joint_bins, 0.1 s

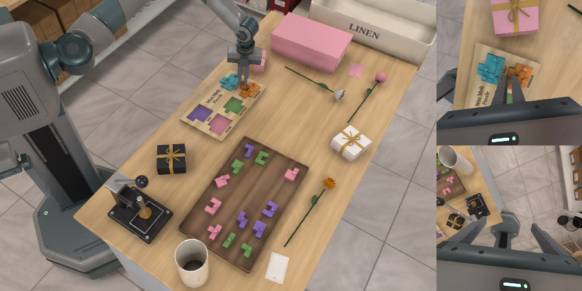R joints 119 15 -85 93 -61 100 -99, 520 2 402, 0 0 -100, 0 -100 0, 128. L joints 57 121 -94 92 108 -57 111, 125 816 51, 0 0 -100, 55 83 0, 12. Torso joints 765. Base. Camera 1048 244 1142, -51 25 -82, 45 89 0

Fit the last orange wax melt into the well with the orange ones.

128 128 128 128 128 128 128 255 128 127 127 128 128 129 128 14 128 128 128 128
